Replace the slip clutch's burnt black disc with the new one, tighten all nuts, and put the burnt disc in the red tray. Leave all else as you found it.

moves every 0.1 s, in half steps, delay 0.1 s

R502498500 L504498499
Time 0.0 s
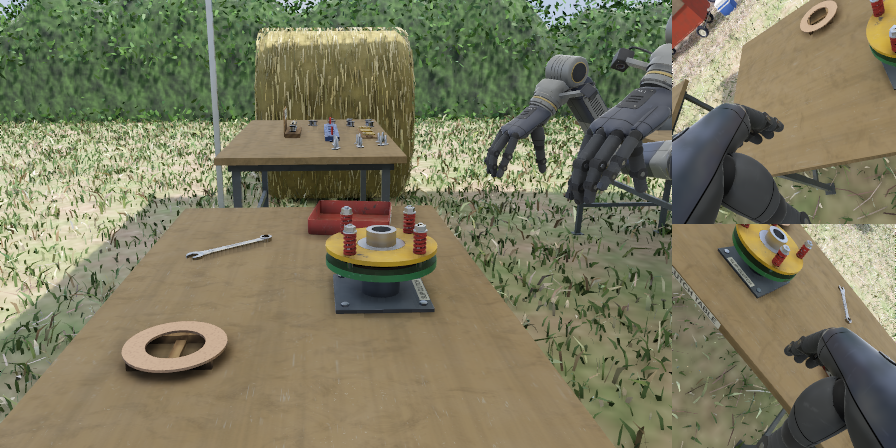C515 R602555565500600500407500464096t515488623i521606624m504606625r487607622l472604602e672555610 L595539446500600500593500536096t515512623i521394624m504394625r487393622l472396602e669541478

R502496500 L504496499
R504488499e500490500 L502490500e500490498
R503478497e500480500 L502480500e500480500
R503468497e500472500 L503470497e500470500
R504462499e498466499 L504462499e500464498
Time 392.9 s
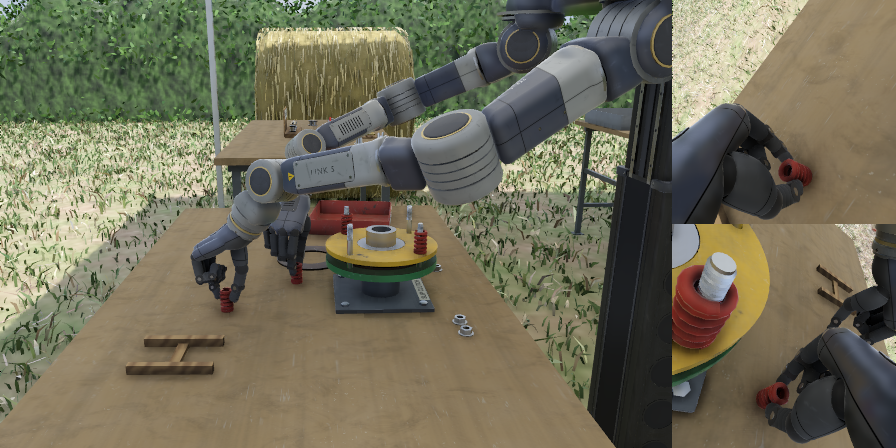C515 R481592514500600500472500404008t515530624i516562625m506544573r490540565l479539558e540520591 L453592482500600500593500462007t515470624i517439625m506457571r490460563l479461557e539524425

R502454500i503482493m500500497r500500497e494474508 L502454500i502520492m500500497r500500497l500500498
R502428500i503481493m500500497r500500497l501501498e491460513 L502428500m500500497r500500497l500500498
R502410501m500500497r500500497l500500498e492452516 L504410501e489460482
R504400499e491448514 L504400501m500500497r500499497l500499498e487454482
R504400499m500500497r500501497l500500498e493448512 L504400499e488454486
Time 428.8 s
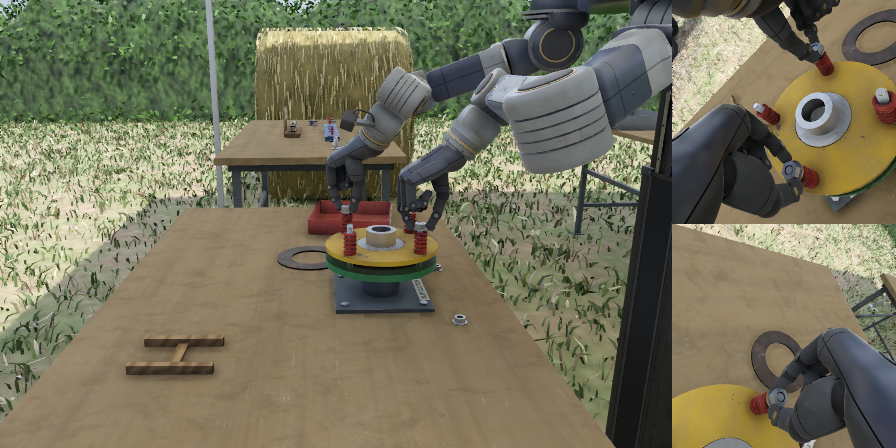C515 R505562514499600500428500569007t512530624i516560625m507545564r490543556l478541551e541516571 L536562485500600500599500485008t515470624i515437626m506457574r490460566l478461560e559511403

R502500501500446500500t501496500i500503500e508484550 L504500499500526500500t500493498i501507497m500500499r500500499l501500499
R504500501502412500500 L504500501500524500500i501508497m500500497r500500497l501499498
R505500503502398500500t500499500i499502500m500500501r500499501l500500501e528472598 L505500503500550500500t500491498i501509498l501500497
R503500503500398498500t501500500i500503500m500501503r500498504l500500503 L505502503500580498500m500500497r500500497l500500498
R503498503500410498500m500501503r500499504l500499503 L504502501501580498500m500500497r500499498l500499498e527414467
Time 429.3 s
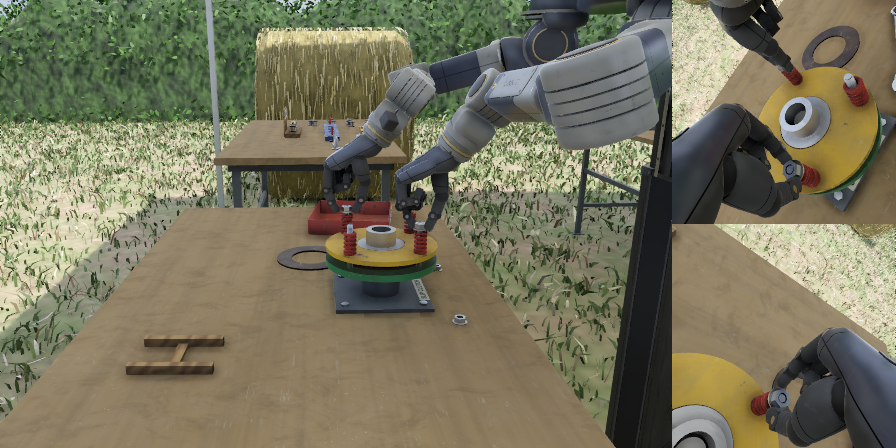C515 R505562514500600501400500507013t513526624i515564625m507545565r490542557l478541552e545511587 L536562485500600499586500448005t515467624i515439626m506457572r490460564l479461557e566503395

R502498501498426500500t501500500i500501500m500500502r500500503l500500502 L504504501502568500500t501494498r500499498
R502498500498434500500i500501500m499497505r500500503l500500502e526478547 L504504501502562500500
R502500501500436500500t501500500m499498504e514458534 L504502499500558498500
R500498502500440500500m500499504 L504502499500554500500e495486505
R500498502498444499500i499500500m500500502r500500502l501500501e507482511 L504504499500554500500t500494499i501510497e504554493
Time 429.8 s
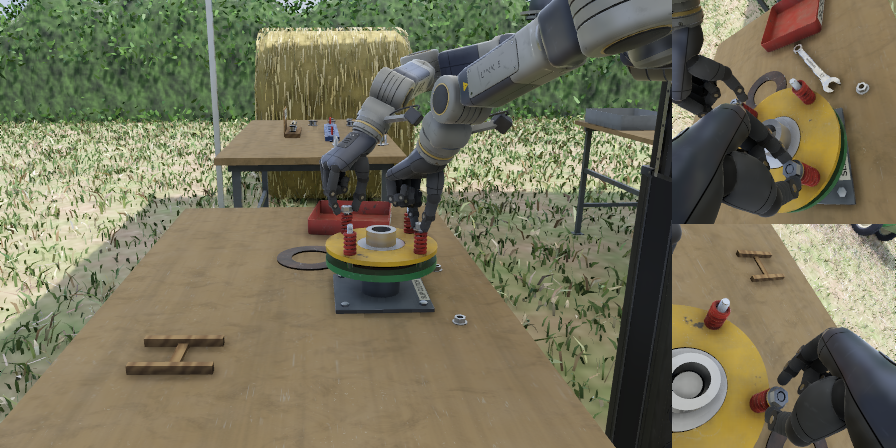C515 R506562514500600501418501442014t514526624i516567625m506544571r490541562l478541556e553504602 L536562485500600499539499408004t516467624i515439626m506456569r490459562l479460556e568481392

R502498500498444499500m500500502 L504502499500554498500e506592490
R500498500500438500500r500499503l500500501 L506502499500558498500e497592505
R500498500500434502500m500500502r500499502l500500501 L506504499500562498500t500492498i502510497m500500499r500500499l500500499
R501498498500430500500 L506502499500566498500i502512496
R504498499500422500500l501498503 L506502499500572498500t500490497i502513496m500500498r500499498l500500499e458520539
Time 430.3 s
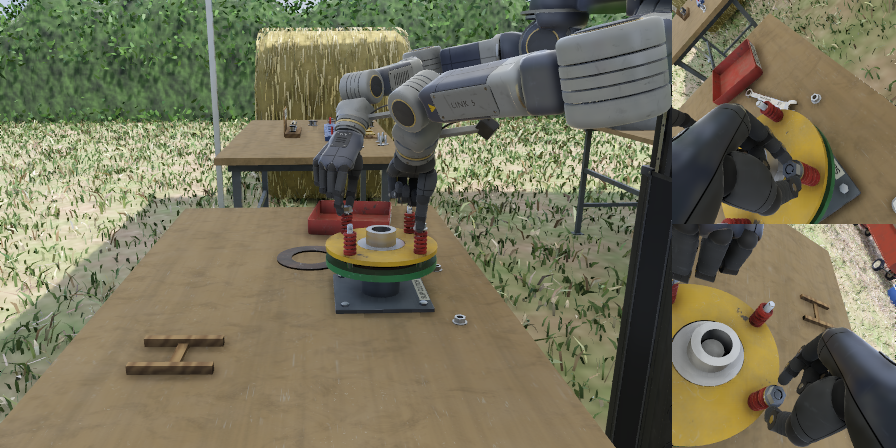C515 R505562514500600501464501407014t515527624i515567625m506543574r490540565l478541557e554502605 L536562485499600500486500401004t515467624i515439626m506456569r490459561l478460555e567499392

R504500499500414500500 L504504499500580498500t501489497i502515495l500500499
R503500497500406500500l500499501 L503502497498586499500t502488496i503515495m500499498r500499498l500500498
R503500497500398500500 L505502497498592500500t502487496i503516495m500499498l500499498e439500572
R502498500500394500500 L503504497498598500500t502486496i503517494m500499498r500499498e439490581
R502498500500394500500 L503504495498600500500t503485495i503518493m500500498e441474586
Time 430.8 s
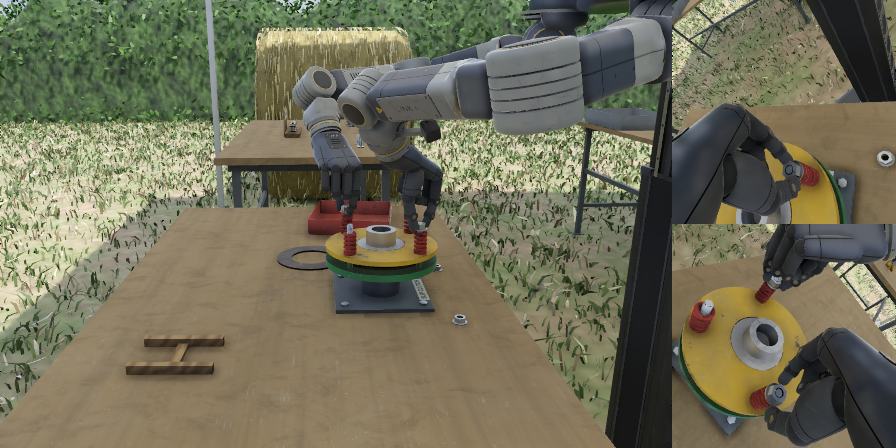C515 R505562514500600500548500413014t515527624i515567625m506543574r490540566l478539559e546508590 L536562486500600501419500441004t514466624i516440626m506455566r490458559l478459553e554502406

R503498497500422500500 L503502495498598500500t503484495i503519493m500500498r500499498l501500499
R502498500500466500500 L503502495498598500500e459480584
R500498502 L501502496496572501500
R502498501502500501500 L501502498496532501500
L501502496498508500500
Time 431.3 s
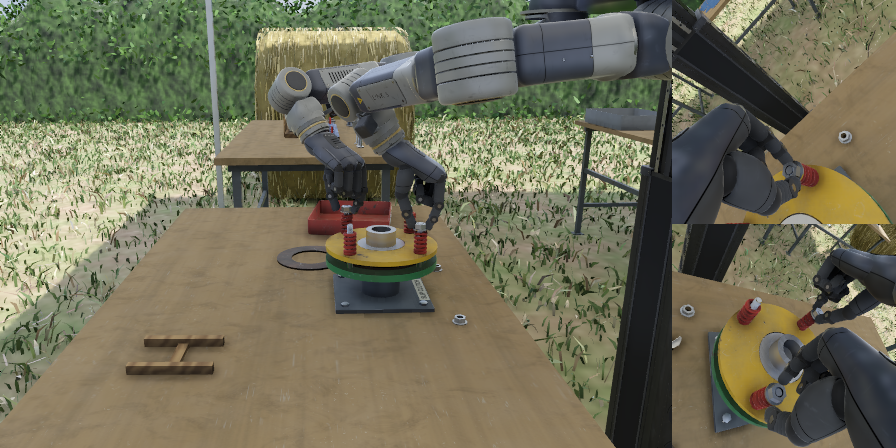C515 R505562514501600499582499443014t515527624i515567625m506543574r490540566l478539559e539505575 L537562486500600501401500516004t515467624i516440626m507455564r490457557l479459552e543497426

hold
Li503517494m500500499l500499499
R501500498500496500500t500504500i500496500 Lt502492498i501508498
R503500497500488500500 Lt501500500i499500500m500500501l500500501
R503500497500492500500t500504500i500496500 L501502496498496500500t500502500i499499500m500500501l500501501
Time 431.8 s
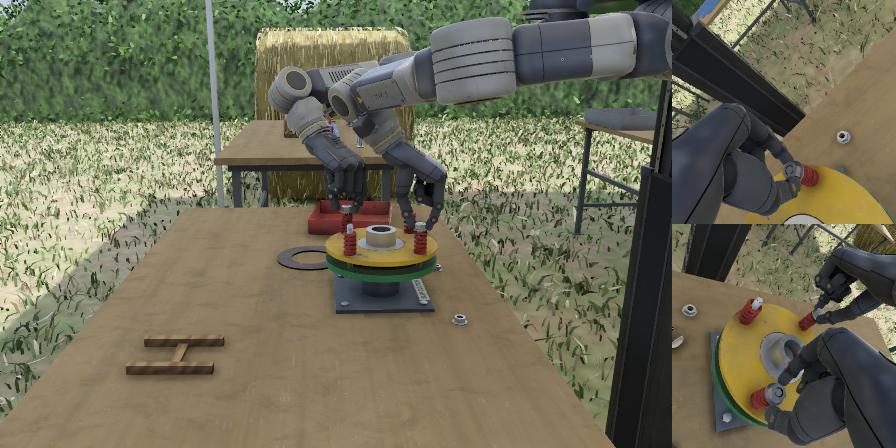C515 R505562514500600500583500445011t515529624i515565625m506543574r490540566l478539559e539505574 L537562486501600501401500517005t514467624i516440626m507455563r490457556l478458551e543497427

R503500497500506500500t500503500i500496500 L501502496498490500500t501503500i500498500
R502500500500538500500t500499500i500499500 L501502498498462500500t501504500i500497500
R502500501500578502500t501505498i501494498m500500499e527518576 L502502500499422502500t501505500i500494499m500500502r500502502l500500502e523512441
R502500501500600502500t501507498m500500497r500500498l501500498 L502500500500400502500i499494499r500501503
R502500501500608500500i501493498r500500497e550516597 L504498499500394500500t500502500m500502505r500502506l501502505e551512415
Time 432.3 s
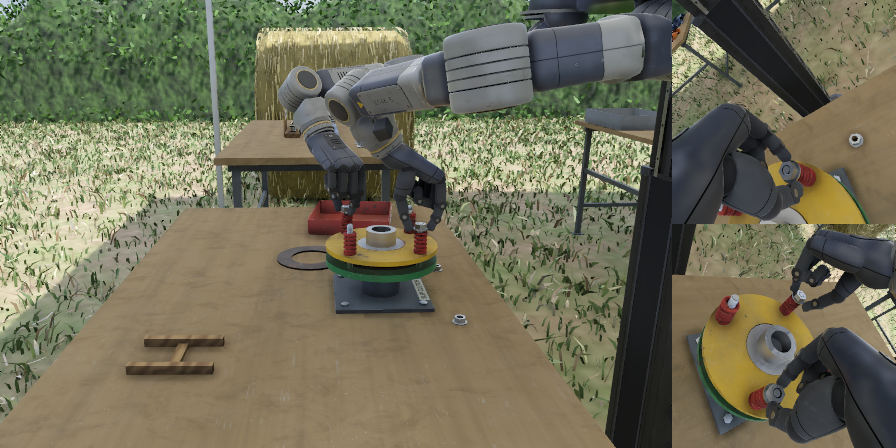C515 R505562514500600501557501418006t515531624i515562625m506543574r490540566l478539559e541507582 L536562485500600500403500476013t515473624i515434625m507455565r490458558l478459553e545498420

R504500501498604500500i501495499m500500497l501500498 L504498499500400500500i500499500m500501504r500501505
R506500501498596500500t503505499m500500497r500501498l500501498e541492566 L502500500500408500500i500501500m500500502r499500504l500500503e555502429
R506500501500590500500t504506499i500498500 L502500501502414500500i500502500m500500502r500500502l500500502
R506502501500580500500 L502498500500422500500m500500502r500500502l500500502e547488449
R508502498500572500500e508478515 L503498497500428500500
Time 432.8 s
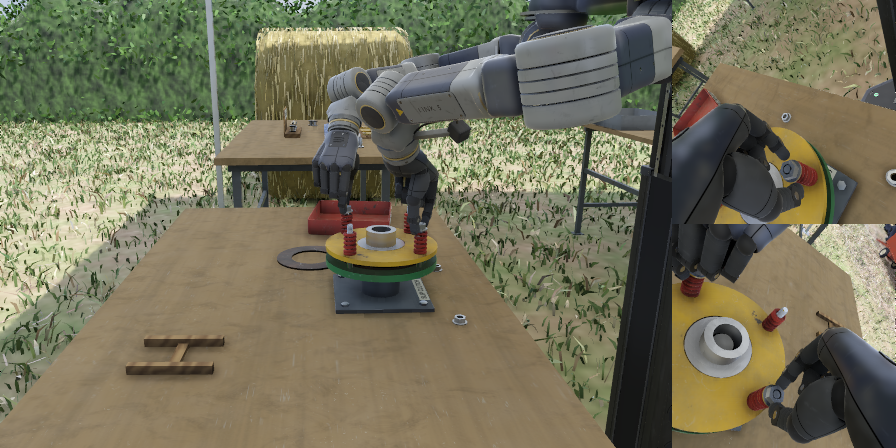C515 R505562514500600501469501405005t512532623i516560625m507544569r490541562l479540556e553506603 L536562485500600500458500409015t515474624i515432625m507457570r490459564l478461558e560500399

R507502496500568500500t505506499i500496499r499500499e501490504 L502498500500432500500m500500502r500500502
R507502496500566500500t506507498m500500499l500500499e495496495 L502498500500436500500m500500502r500501501e523462476
R507502494500562500500e488504486 L502500500500440502500m500500502e512438489
R507502494500560500500 L502500500500442502500m499500502
R506500492500558500500t506508498i500495498m500500499r500501499 L504498499500444500500e498442507
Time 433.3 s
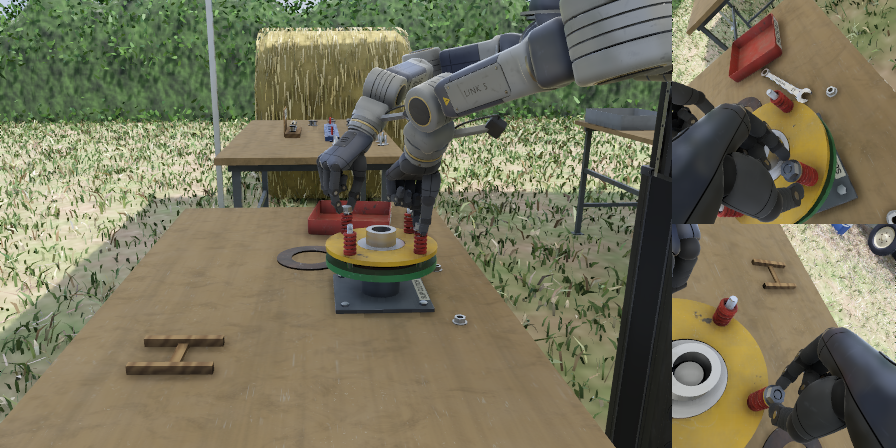C515 R505562515501600500419500441005t512532623i516560625m507544568r490541561l478540555e554503604 L536562485500600499519499402014t515474624i515432625m507457573r490460566l478461559e568489392

R504500493500556502500 L504500499502446500500e502488500
R504500493500554502500t507510498i501494498m500500499r500501498l501500499 L504500499502446500500e511552487
R504500491500554500500 L502498500502446500500e517598486
R504500491502564500500t507512497i501492498m500501498l500501498 L499500496500438500500e510608500
R502500489502580500500t507513496i501491497r500500498 L499500496498422500500
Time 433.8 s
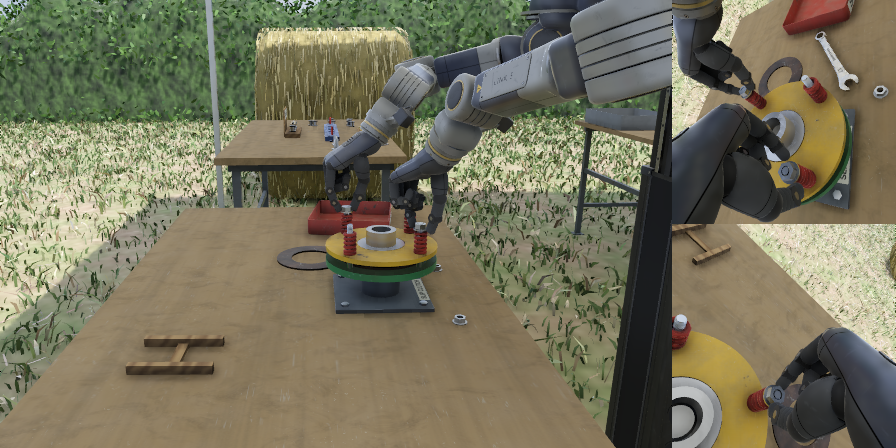C515 R506562515500600500400500492005t513532624i516560624m507544567r490542559l479540554e549507596 L537562486501600500565499424014t515474624i515432625m506457573r490460566l478461559e570493390

R502500489500592500500t508514496i502490497m500500498 L498498499499408502500
R500500490500600500500t509516495i502489496m500500498r500501498l500500499e469524396 L498498499499400502500
R500500490500592502500e477518405 L500500498500408500500
R500500490502554501500e488510441 L501500498500448500500
L501502498498484500500
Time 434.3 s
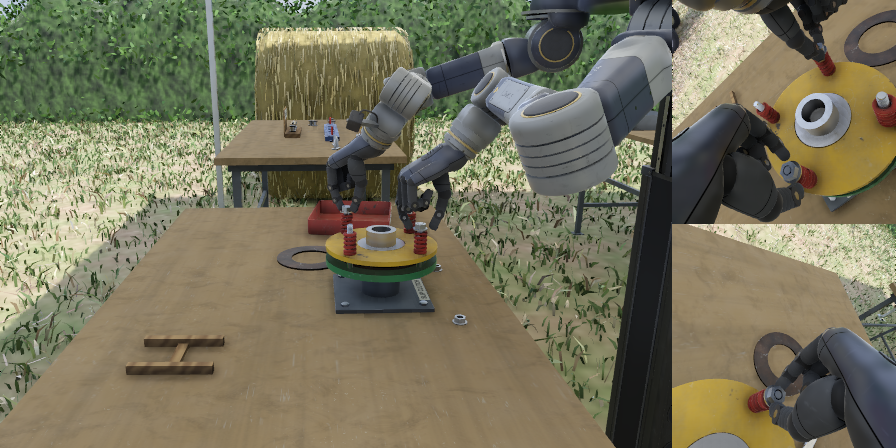C515 R506562515500600500426500568004t512533623i516560625m507545564r490543557l478541552e541514574 L537562486500600501600500496014t515474624i515432625m506457573r490460566l478461559e562517404

Rt510515495i502488496m500500499r500500499l500501499
hold
Rt506510497i501491497 L500500498498504500500t500495500i500504500
Rt501502500i500498500l500499501 L499500496500512500500
R496500491498498500500t500499500i500501500m500500501r500500501 L501500496500522500500t500495500i500505500
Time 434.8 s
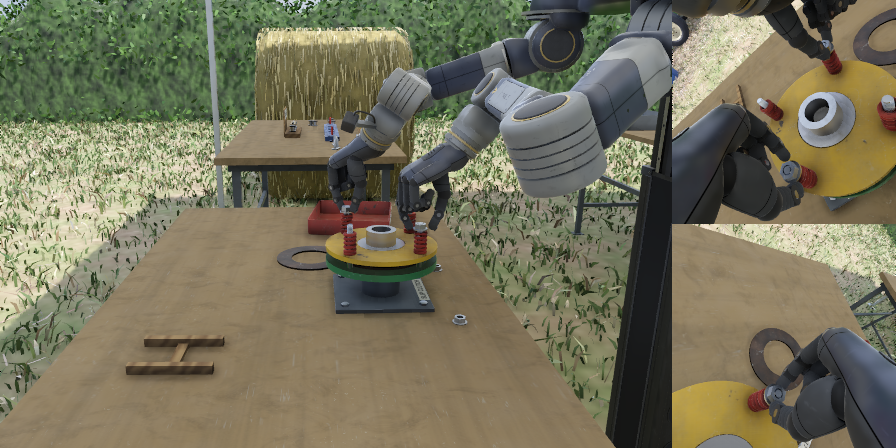C515 R506562515500600501428500570004t512533623i516561625m507545563r490543556l478542551e540514571 L537562486500600500600500496011t515472624i515434625m506457573r490460566l478461559e560518406

R498500492498492500500t501498500i500502500 L501500498500526500500t500496500i500505500
R499500496500474500500t502497500i500502500 L501500498500524500500t500501500i500505500
R502500500502438500500 L502500500500520500500t500495499i500505499e513480476
R502500501500408500500i500501500e521476586 L502500501500526500500t500492498i501506498m500500498r500499498l501500499
R503498505500396500500t500498500m500500501r500500501l501500501 L505500503500558500500t500489498i501507498m500500497r500500497l501500498
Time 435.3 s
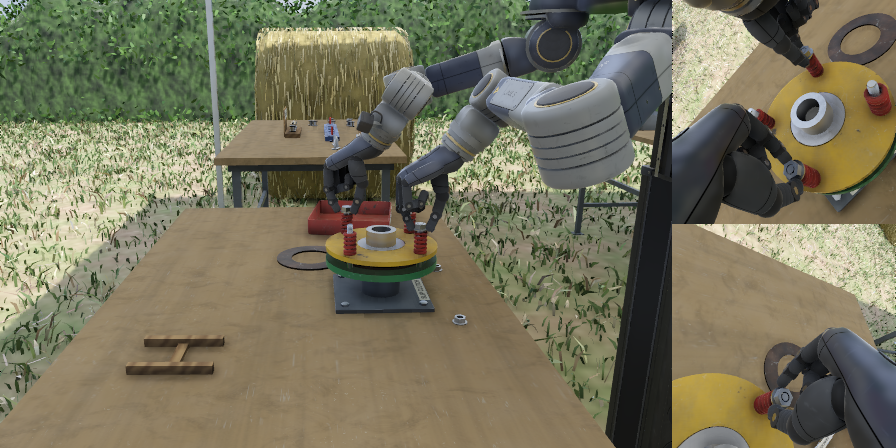C515 R505562513501600500409501542010t512529624i515564625m507545564r490543557l477541552e541513577 L536562485500600500597500474007t516470625i515438626m506457574r490460566l478461559e564513400

R503498503500398500500t500499500e540478595 L504502501500584500500r500500497l500500497
R502498501500408500500e538474579 L504502499500584500500t500492498m500500497r500500497
R502498501498418500500 L504504499501576498500i501508498
R500500502498426500500e523462546 L502504500501570498500
R500500502500432500500m500499502r500499501l500499501 L502502500502564500500
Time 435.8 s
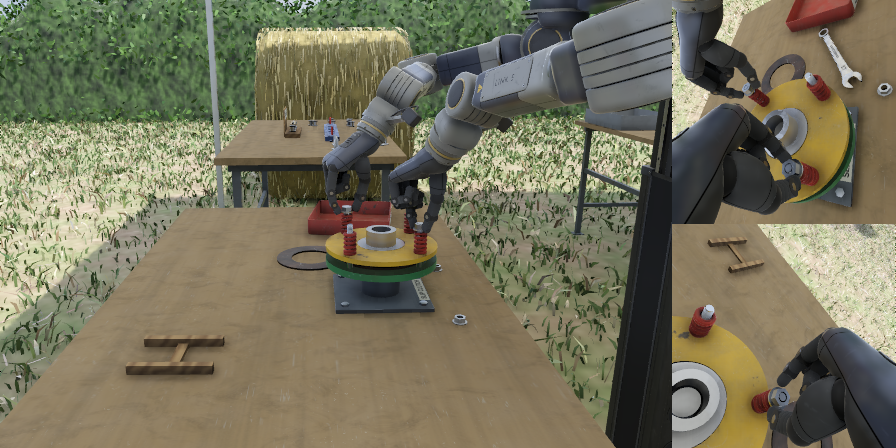C515 R506562514501600500410501457012t513528624i515565625m507545565r490543558l478541553e551506600 L537562485500600499557499418004t515466624i515437626m506457569r490460562l478461556e570495390

R500498502500436500500e509466520 L502502500500560500500e490496502
R500498500498438500500m500500501 L502502500500558500500
R500498500500436500500 L504502499502562500500
R498498500500434500500 L504502499501564498500t500493498i502510497r500499499l501499499
R500498500498430500500t501500500 L504502501500566498500t500492498i502512497m500500499
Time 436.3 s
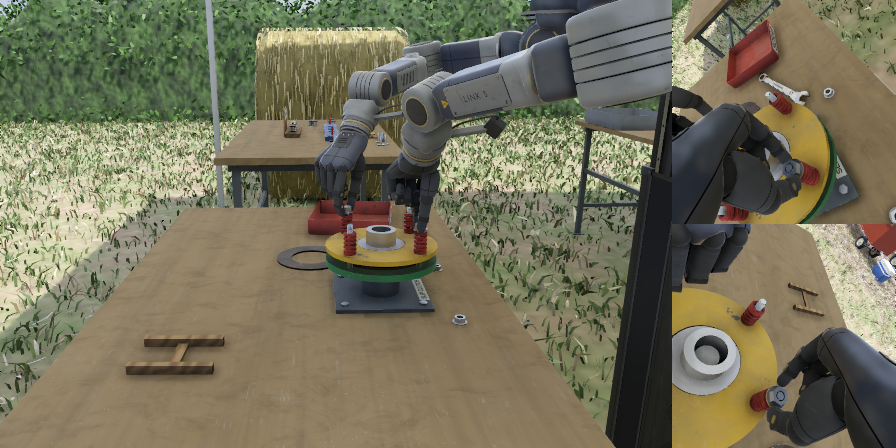C515 R506562514500600501451501413012t513528624i515565625m507544567r490542559l478540554e554499605 L536562485499600500503500400004t515466624i515438626m506457569r490460561l478461556e569494391

R501498498498422500500i500501500m500500502r500499503l501500502e492568469 L504504501498574500500t500491497i502513496m500499498r500499498l500499499
R504500499500412500500t502499500i500502500m499501504r500498503l501499503 L506502499498584500500t500489497i502514496l500500499
R506502499502404500500r500498503 L505502497500592498500t501487496i503515495m500500498l500500498e439510564
R503500497500398500500m500500502r500500502l500500502 L503504497500598498500i503516495m500500498r499499498
R501498498500394500500m500500502r500500502l500500502 L503504497498600500500t503485495i503517494m500500498l500499498e438498583
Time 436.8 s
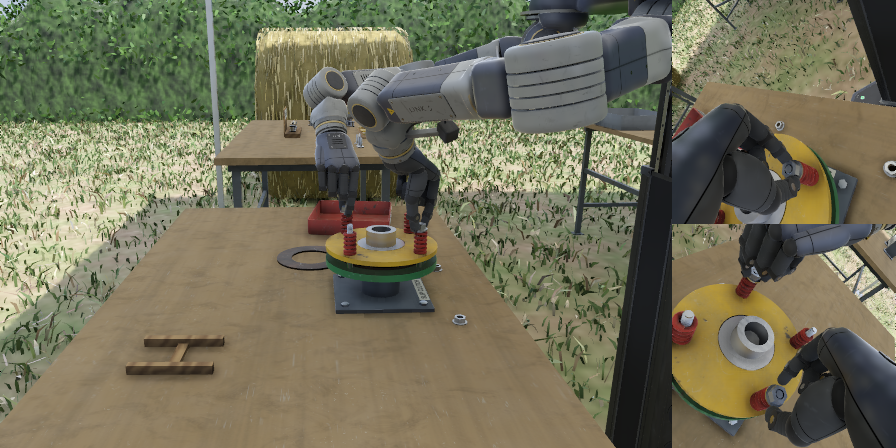C515 R506562514500600500529500404014t514527624i515567625m506545570r490540562l479539557e549510595 L536562486500600501433500426003t514466624i516439626m506456567r490458559l479460554e558501402

R502498500500394500500m500500502r500500502e450468395 L505502497498600500500
R502496500500422502500t500500501m500500502r500500502l501500502 L503504495498600499500t503483494i503519493m500500498r500499498l500499499e449488588
R502496500500466502500m500500502 L503502495498602500500
L503502495496576501500e472486564
Rm500500501r500500501 L503502495496534501500
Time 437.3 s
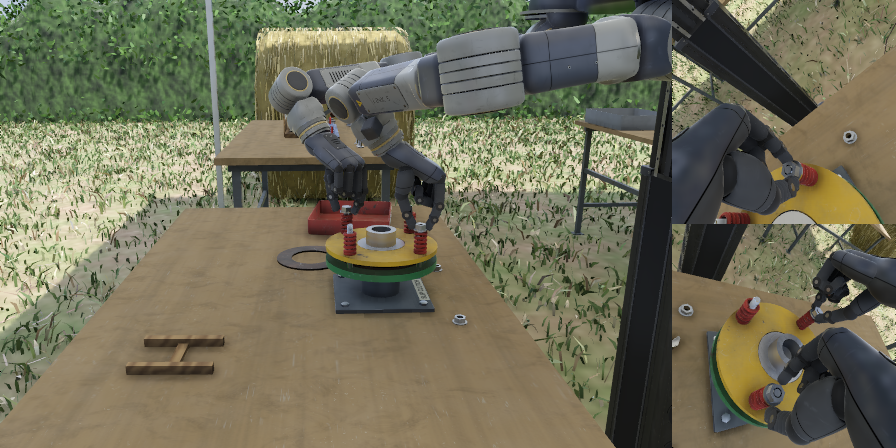C515 R505562514500600499582500442014t514527625i515567625m506544573r490540565l479539560e539505575 L537562486500600501400500510003t513466624i516439626m506456564r490457557l478458552e544499424

R503500497502500500500m500499501 L501502496498508500500t505483494m500499499l500500499
hold
Rt501502500 Lt505484495i502517494
R500500500500492500500t501506500i500496500 Lt502492498i500508498
R502498500500478500500 Lt500501500i501500500m500501501l500500501
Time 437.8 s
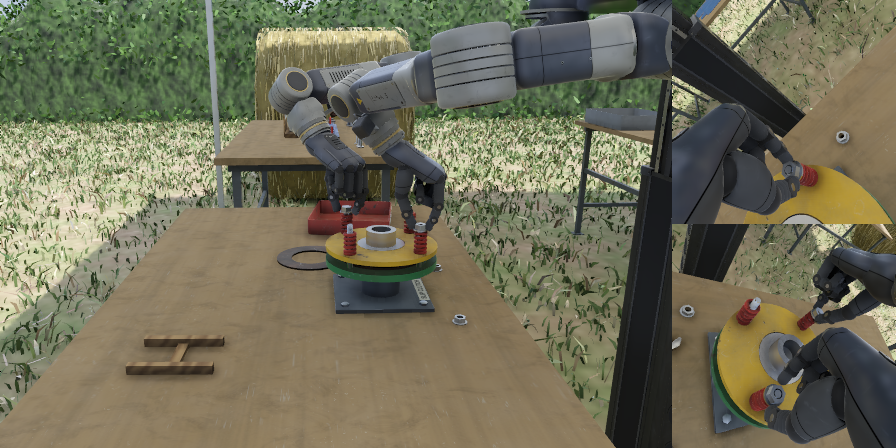C515 R506562514501600500582500443012t515528625i515567625m506543574r490540566l479539560e539505574 L537562486501600501402500517004t514466624i516439626m506455563r490457556l478458551e543498427

Rt500506500i500495500 L501502496498496500500t500502500i500499500
R503498497500502500500t500504499i500497499 L503502495498488500500t500503500i500498500
R502500500500534502500t500508497i500494498m500500498r500501498l500500498 L503502497500460502500t501503500i500497500
R502502501500570502500i501495498m500500497r500500497e524518572 L502502500500424502500t501505500i500495500m500500502r500502502l501501502e527514440
R504502501500592500500t501508498i501495499m500500497r500500497l500500497 L502500500500402500500t501504500i499495499m500501505r500502504
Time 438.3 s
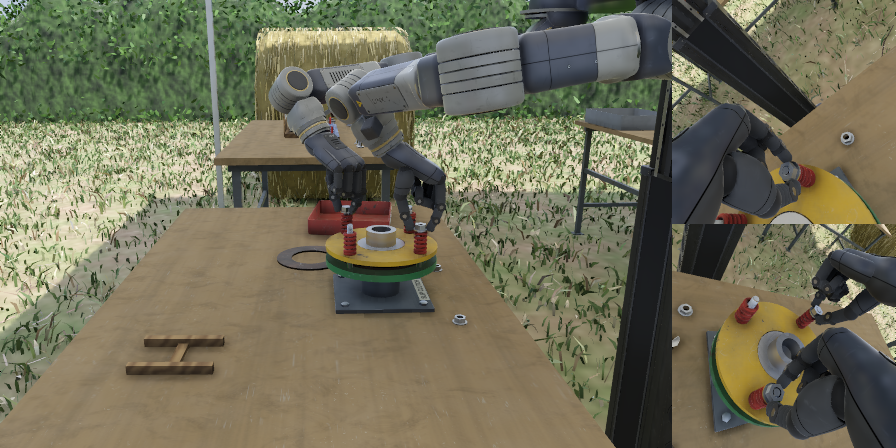C515 R505562513500600500577501436005t515533624i515562625m506543573r490540565l479539559e539505575 L536562485500600500400500495010t513470624i516435626m506456564r490457556l478458552e544499424

R506500501500598500500m500500497r500500497e543518592 L504498499500396500500t501503500m500500506r500503504l501502505e550510418
R506500501498598500500t504507498m500500497l500500498 L504498501500394500500m500500503r500501505
R506500501498598500500t505508498r500501498l500501498e545500574 L504498499500394500500i500501500m500500502r500500504l500500503e565506420
R506500499500590500500 L502498500502402500500m500500502r500499503l500500502
R507500496500580500500i500497499 L502498500502414500500r500500502e553488446
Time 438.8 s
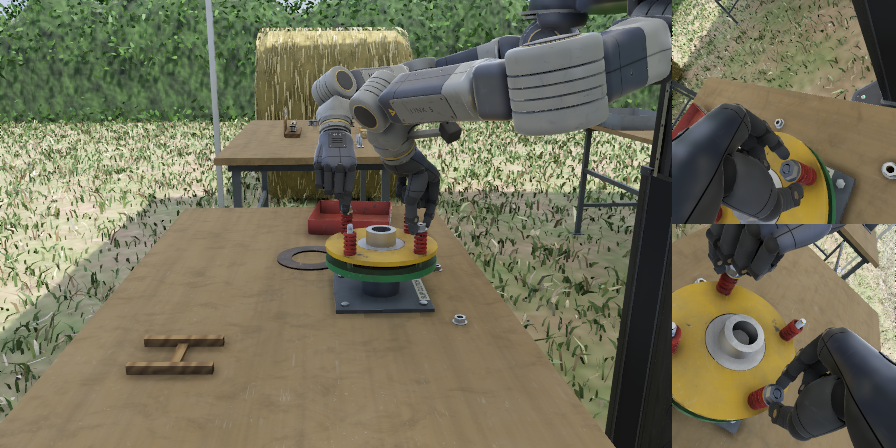C515 R505562514500600501495501400004t513533624i516561625m507544569r490541561l478540555e551508598 L536562485500600499450500413015t514474624i515431625m506456570r490460563l478460557e558502401

R507502496498574500500t505510498i500496499 L502500500500420500500m500500502r500500502l501500501
R507500496498566500500t506511497i500495498m500500499 L502500500500428500500m500500502l501500501e532466470
R507500494500560500500t507513497i501494499r499501499l500500499e501488504 L502498500500434502500m500500502r500500501e514442480
R507502494500558500500t507513496i501493498m500501498e494502491 L501500498500436502500m500500502
R506502492500558500500t507514496i501492498r500501498l500500499e491506488 L503500497500440500500e504454501
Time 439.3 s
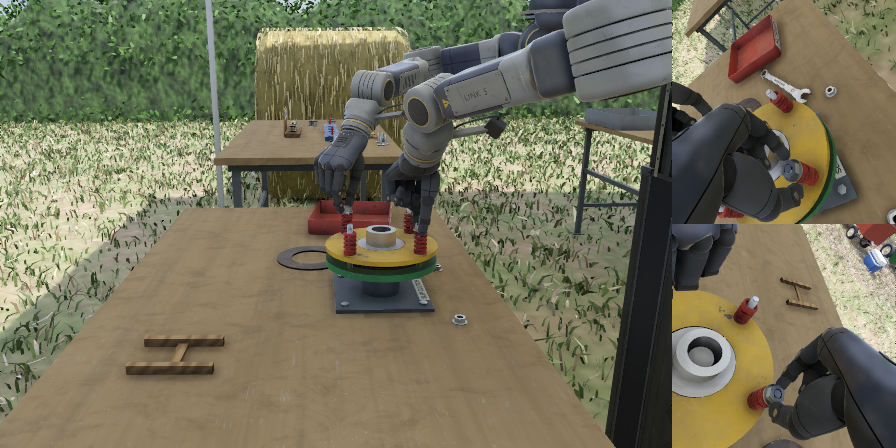C515 R505562515500600500436501423004t513533624i516560625m507544568r490541560l478540554e554502605 L536562485500600499518499402014t514474624i515432625m506457573r490460566l479460559e568492391

R506502492500554500500t507515495i501491497m500501498l501501499e487514482 L506498499501442498500e507506494
R506500490500552500500t508516495i502490497m500500498r500501498l501501498e484518475 L504500499502442500500e514560490
R504500491500554500500t508517494i502489496m500500498l500501498e480520468 L501500498500442500500
R504500491500564500500e473522455 L499498496498430500500e497582513
R503500489500576500500e464524437 L498498499499416502500
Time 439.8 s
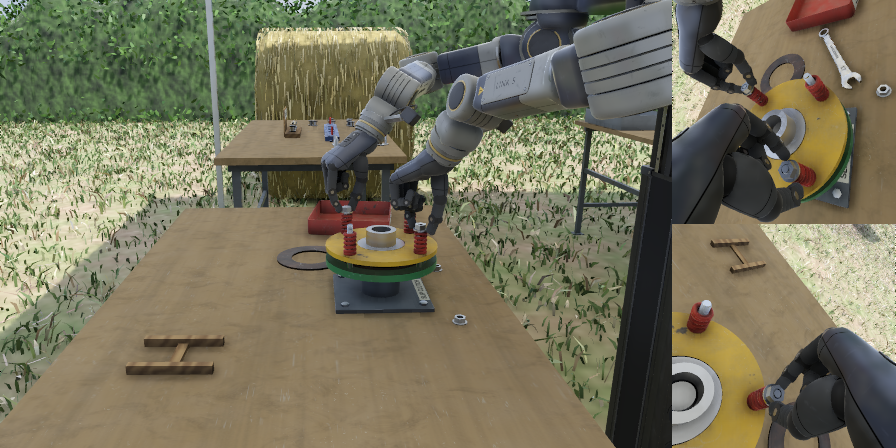C515 R505562515501600500406501467004t513534624i516559624m507545565r490543558l478542552e552505601 L537563485501600499568499427014t514474624i515432625m506457574r490460566l479460559e571496389

R503500489500586502500m500500499r500500498l500500499e460526419 L498498499500406502500
R502500489500592502500e459522409 L500500498500398502500
R499500488500596500500e465526397 L501500498500418500500
R499500488500598500500t510517494i502489496m500500499e473526396 L501500498498460500500
R500500490500576502500e483516420
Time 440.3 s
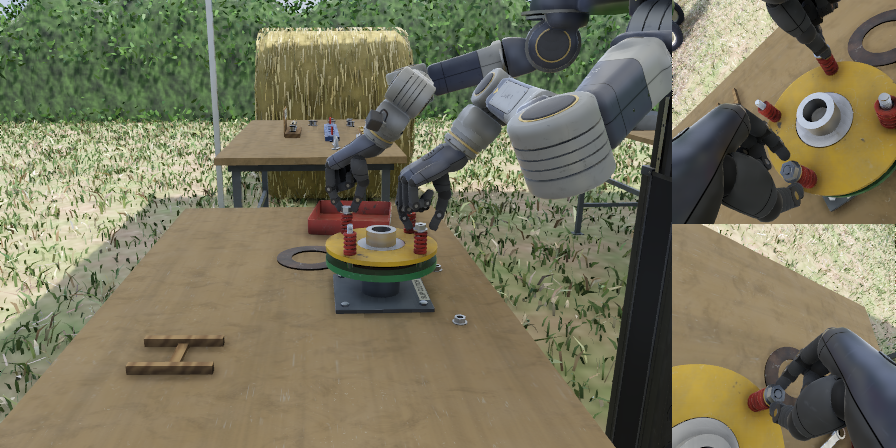C515 R506562515501600499413501549004t512534624i516560624m507545563r490543556l478542551e543512581 L537562486500600501600500497014t515474624i516432625m506457574r490460566l479460559e561518404

R500500490502536501500e492508459
hold
R496500491 L500500500500500500500
R494500491498500500500
hold
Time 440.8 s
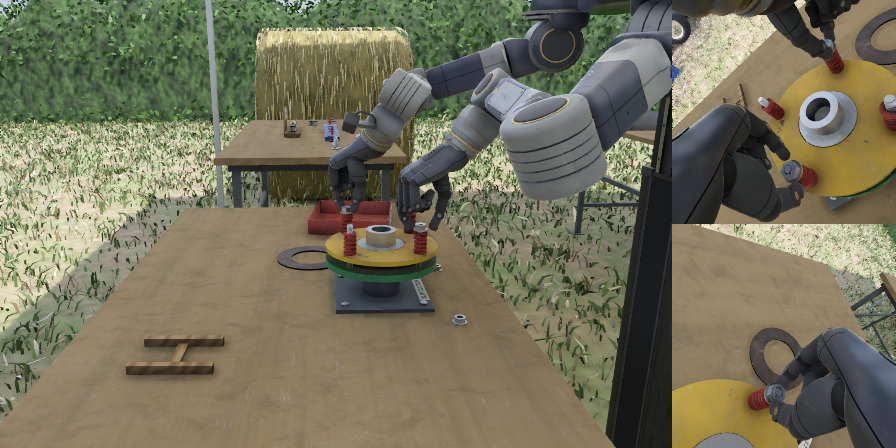C515 R507562515501600501428500569003t513535623i516561625m507545563r490543556l478542551e540514571 L537562485500600500600500499014t515474624i516432625m506457574r490460566l479460559e560518406

Rt506508498i501493498 L501502496500508500500t501495500i500504500
Rt500501500i500500501 L499502496500518500500
R496500491500496502500t500499500i500502500 L499500496500526500500t500495500i499504500
R496500493500490502500t501498500i500502500 L500500498502528500500t500496500i500504500
R499500496500466500500t502497499i500502499 L502500500502526500500t500501500i500504500
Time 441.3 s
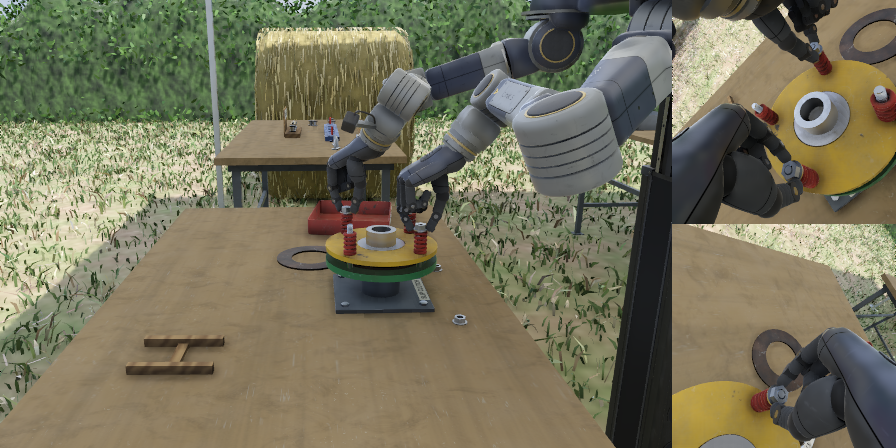C515 R506562514500600500427500568008t511532624i515564625m507545563r490543556l478542551e540514571 L536562485500600500599500484009t515470625i515436625m506457574r490460566l479460559e562516403

R502500501500434500500t501498500e511482563 L502498500500520500500t500498500i500501500
R503498503500412500500t501498500m500500501r500500501 L502500501498536500500t500491497i501506498m500500499r500500499e519466469
R503498505500404500500t501497500m500499504r500498502l500499501 L503500503500570500500m500500497r500500498l500500498
R503498503500410500500 L504500501500584500500t500490498i501507498r500500497
R502498501500422500500m500500502r500500502l500500501e533480568 L504502501502578500500t500493498m500500497r500500497l500500498e518416471
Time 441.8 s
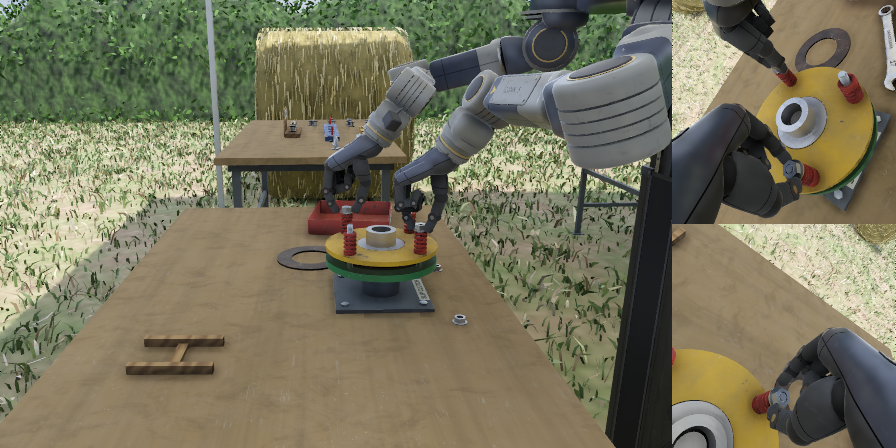C515 R506562514500600500400500505012t513528623i515566625m507544565r490541557l478541551e545510588 L536562485500600499582499443006t516468624i515438625m506456572r490460564l479460558e569508393

R500500500500430500500t501499501i500500501m500500504r500500504l501500503 L504502501501570498500t500494499i501507498r500499498l500500498e494398491
R500500502500436500500i500501501m500500505r500499504l501499503 L504502501501566498500m500500498
R500498502498442500500t501499501m499500505r500498503l501498503e518474533 L502502501500560500500
R502498501498444500500t501500500r500500502l501498503e512460526 L502502500500558500500e491498506
R504500501500442500500r500500502 L504502499500560500500e489530505
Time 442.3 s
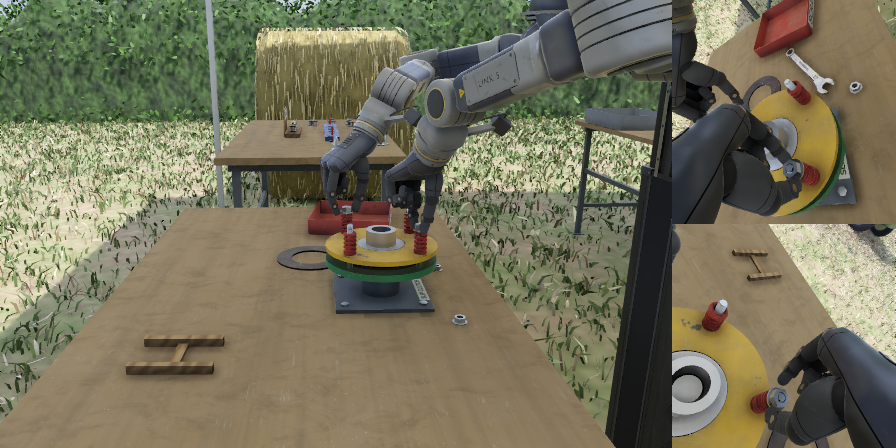C515 R506562514500600500417500445014t514526624i515567626m506544571r490540562l479539555e552503602 L536562485500600499533499405005t515467624i515438625m507456569r490459562l478460556e569486391

R502500500500440500500m500500502r500500502l500500502 L504502501502564500500
R500498498500436500500r500500502 L506502501501568498500t500493498i501509498m500500499r500500499e478554520
R500498500500432500500r500500502l500500502 L506502499500572498500t500491497i501510497m500500498r500500498l501499499
R502498500500428500500m500500501 L506502499498574500500t501490497i502512497l500499498e459530541
R504500499500426500500e491558473 L506502499498576500500t501490497i502513496m500500498r500499498
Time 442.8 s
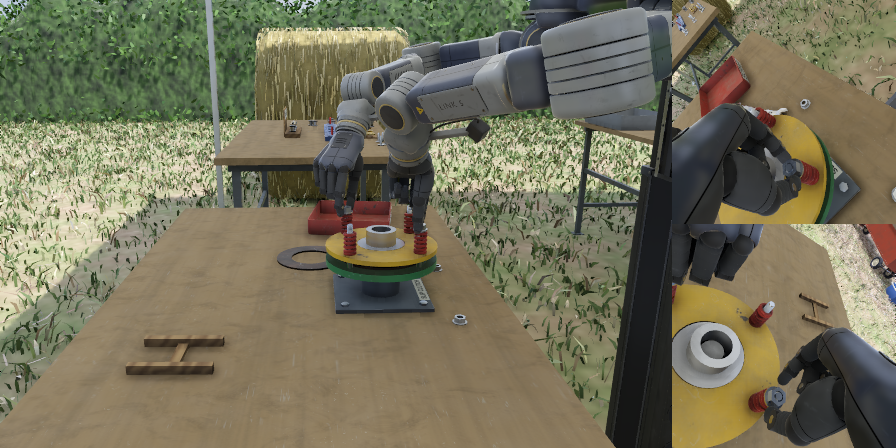C515 R505562514500600501463501407014t515526624i515567626m506543573r490540565l479539559e553499604 L536562485500600501471501404004t515466624i515438625m507456568r490459561l479460555e564497394

R504498499500418500500l500501501 L506504499498584499500t501489497i502514496m500500498r500499498l500500498e443508561
R504500499500410498500 L503504497498594499500t502487496i503515495m500499498
R503498497500434500500 L503502497498598500500t503486496i503516495m500499498r500499498l500499499e440496583
R503498497500472500500 L503504495498600500500t503485495i503517494l500499499
L505504495498600500500e453492588
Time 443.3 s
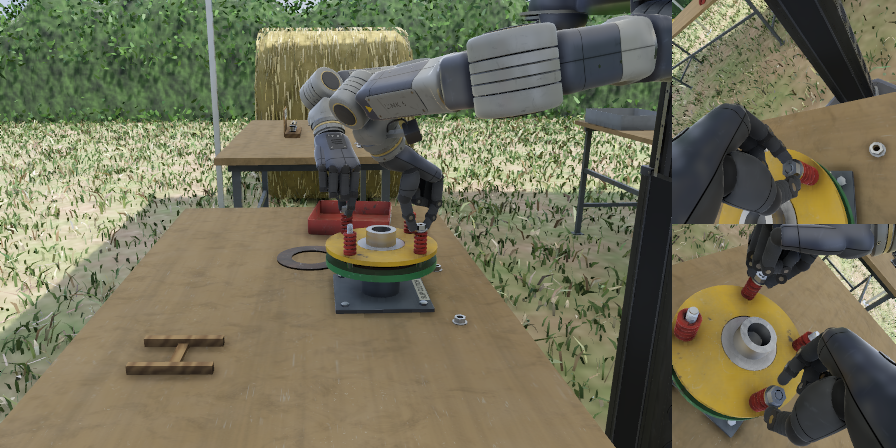C515 R506562514500600500528500404014t515526624i515567626m506543574r490540566l478539560e548509594 L536562486500600501409501458004t515466624i516438625m507455565r490457558l478459552e550499411

L503504495496598501500t503485495m500500498r499500499l500500499
L503504495497570503500e475490560
L502502493498530500500
hold
hold
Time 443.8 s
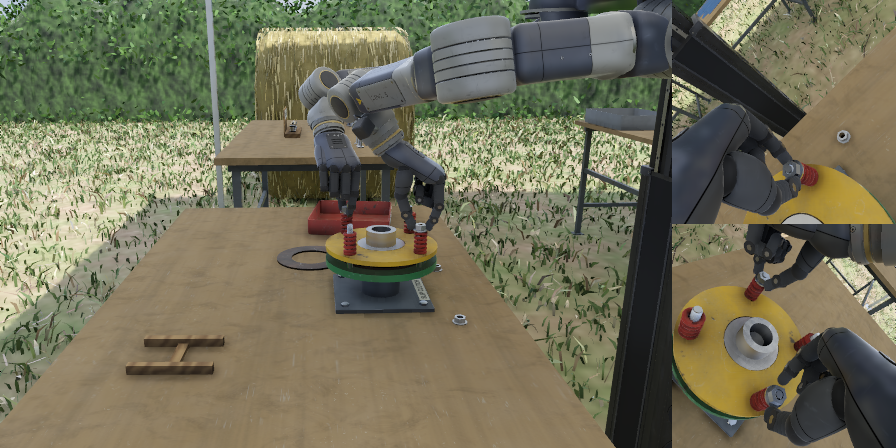C515 R506562514501600500529500404014t515526624i515567626m506543574r490540566l478539560e547508593 L537562486501600501401501517004t514466624i516439625m507455563r489457557l478459551e543496427

hold
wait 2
R504498499 Lt505484494r500499499
hold
hold
R501498498500484500500t500501500i500498500 Lt504485495i502515495
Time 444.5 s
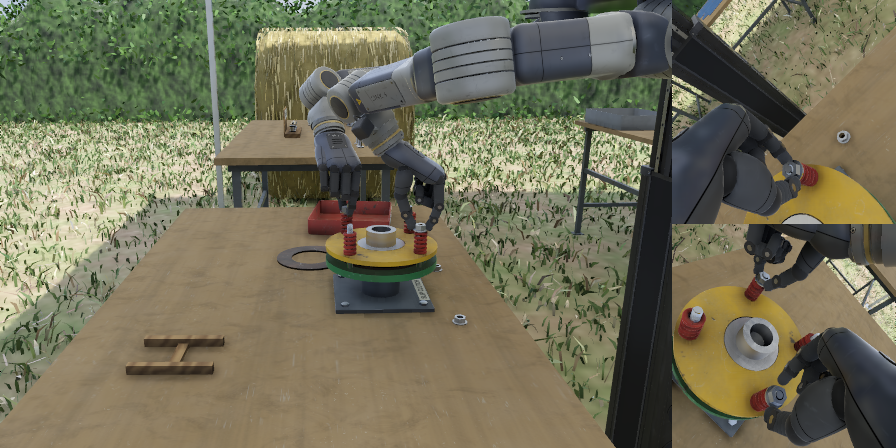C515 R506562514501600500529500404014t515526624i515567626m506543574r490540566l478539560e547508593 L537562486501600501401501517004t515466624i516439625m507455563r490457556l478459551e542496428

R500498498500472500500t500505500i500495500 L501502494t502493498i501507498
R500498498500486500500i500494500 L501502494499494502500t500501500i500499500
R501498498500510502500t500504500i500494500 L501502494499480502500t500502500i500498500
R502500500500550502500t500504500i500499500e523498542 L501504496499446502500t500503500i500497500e515508461
R502500501500584500500t501504499i501495498 L501502498498414500500t500504500i500497500
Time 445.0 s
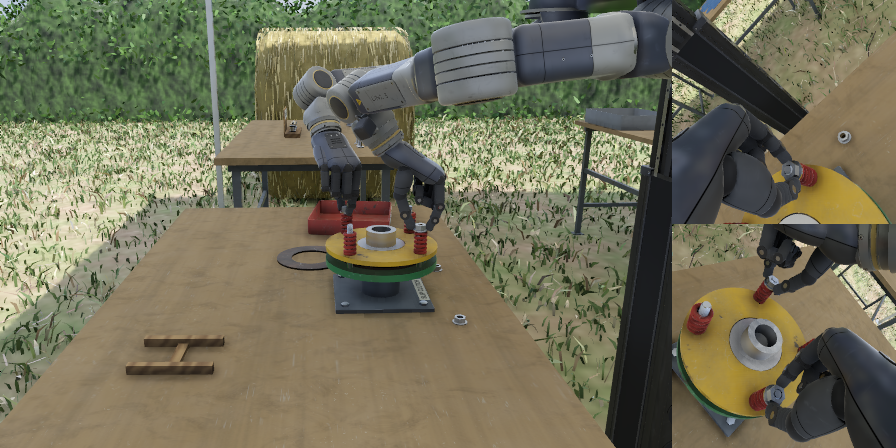C515 R505562514500600500536500407008t515530624i515563626m506543574r490540566l478539560e546508591 L536562486501600501401501511007t514468624i515438625m507455563r490457556l478459551e543497426

R504500501500590500500t501507498i501492497m500500498r500501498l500500498e535484557 L501500498498406500500i500497500e537512425
R504500499500582500500m500500497 L501500498500412500500
R504500499498576500500t503507498i501492498m500500497r500500497l501500497 L501500498500420500500e546508433
R506500499498572500500t504508498i501491498m500500497r500500497e508472517 L502498500500426500500
R508500498500570500500t504510498m500500497l501500498 L502498500500428500500e544498446
